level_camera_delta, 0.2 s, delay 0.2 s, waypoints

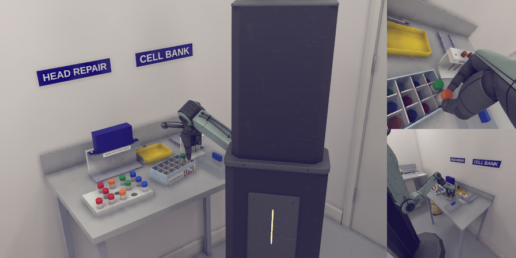R -43 740 1460, -3 100 3, 9 -3 100, 7, tips 19 38 148, 21 74 150, 8 54 76, -14 52 68. Base. Camera 821, -1 40 92, 100 4 0

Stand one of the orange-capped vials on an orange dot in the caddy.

R500510500500500500493t500509498i501491498m500500500r500500500 B500500500
